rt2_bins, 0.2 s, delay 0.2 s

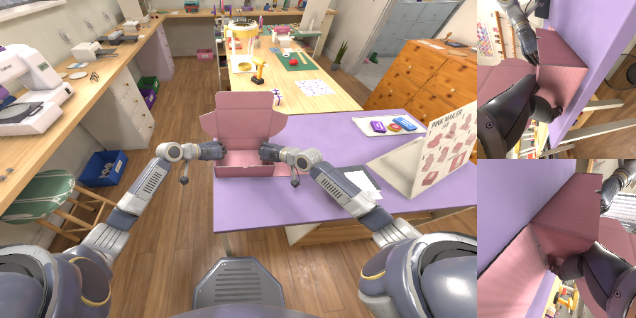R 585 -145 824, 80 -8 -59, 5 100 -6, 0, tips 15 37 124, 21 52 125, 5 50 125, -12 49 121, -27 49 109. L 569 78 827, 64 -11 -76, 6 99 -10, 6, tips 12 -35 123, 21 -56 124, 4 -57 125, -13 -57 121, -28 -58 109. Base. Head -2 51. Camera 104 -2 1376, 63 -2 -78, -3 -100 0

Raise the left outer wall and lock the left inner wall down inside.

0 128 128 128 128 128 128 255 128 128 128 128 128 128 128 128 128 128 128 128 128 128 128 128 128 127 128 128 128 255 128 129 128 128 128 128 128 128 128 128 128 128 128 128 128 128 128 128 128 128
